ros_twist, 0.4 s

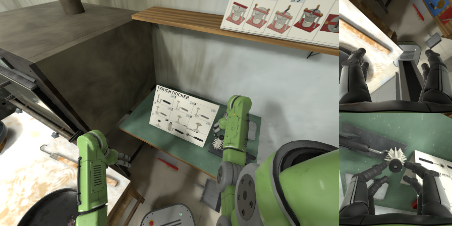R 420 -411 147, 0 0 -100, 39 92 0, 36, tips 19 -26 147, 18 26 147, -18 25 146, -18 -25 146. L 394 201 129, 0 0 -100, 0 -100 0, 126, tips 18 74 147, 18 -74 147, -18 -74 147, -18 74 147. Base. Camera 107 -19 816, 62 -15 -77, -24 -97 0

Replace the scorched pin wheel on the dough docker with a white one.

right_twist: {linear: {x: -0.003, y: 0.036, z: 0.002}, angular: {x: 0.00, y: 0.01, z: 2.16}}
right_gripper: {position: 0.036}
right_thumb: {thumb_x: 0.000, thumb_y: 0.000, thumb_z: 0.000}
right_index: {index_x: 0.000, index_y: 0.000, index_z: 0.000}
right_middle: {middle_x: 0.000, middle_y: 0.000, middle_z: 0.000}
right_ring: {ring_x: 0.000, ring_y: 0.000, ring_z: 0.000}
left_twist: {linear: {x: 0.000, y: 0.000, z: 0.000}, angular: {x: 0.00, y: 0.00, z: 0.00}}
left_gripper: {position: 0.126}
left_thumb: {thumb_x: 0.000, thumb_y: 0.000, thumb_z: 0.000}
left_index: {index_x: 0.000, index_y: 0.000, index_z: 0.000}
left_middle: {middle_x: 0.000, middle_y: 0.000, middle_z: 0.000}
left_ring: {ring_x: 0.000, ring_y: 0.000, ring_z: 0.000}
cmd_vel: {linear: {x: 0.000, y: 0.000}, angular: {z: 0.000}}
